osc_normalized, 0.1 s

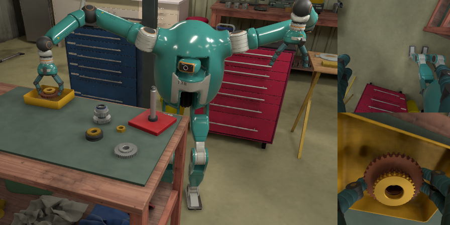R 241 -700 56, 12 0 -99, -7 100 -1, 75, tips 0 -47 145, 12 45 147, -12 45 146. L 327 404 279, -1 0 -100, 0 -100 0, 126, tips 0 75 145, 12 -74 147, -12 -74 147. Base. Camera 1592 -148 698, -88 2 -48, 0 100 4

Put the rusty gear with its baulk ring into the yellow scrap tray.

[0.001, 0.000, -0.042, -0.001, -0.006, -0.010, 0.04, 0.000, 0.000, 0.000, 0.000, 0.000, 0.000, 0.000, 0.000, 0.000, 0.000, 0.000, 0.000, 0.000, 0.000, 0.000, -1.00, 0.000, 0.000, 0.000, 0.000, 0.000, 0.000, 0.000, 0.000, 0.000, 0.000, 0.000, 0.000]
